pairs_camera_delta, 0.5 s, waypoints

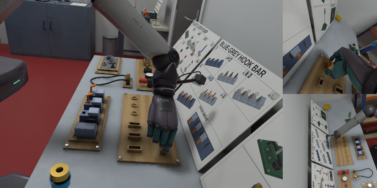R 63 140 599, -10 88 46, 1 46 -89, 13, tips 15 27 124, 15 66 126, 6 43 74, -10 40 66, -21 39 60. Camera 424, 10 -88 -47

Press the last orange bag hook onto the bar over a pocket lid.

position x=+0 y=+1 z=-1 rotation rx=+0.4 ry=+0.0 rz=+0.0 grip=-12 thumb thumb_x=+0 thumb_y=+6 thumb_z=+0 index index_x=+1 index_y=-12 index_z=+0 middle middle_x=+0 middle_y=+0 middle_z=+0 ring ring_x=+0 ring_y=+0 ring_z=+0 little little_x=+0 little_y=+0 little_z=+0
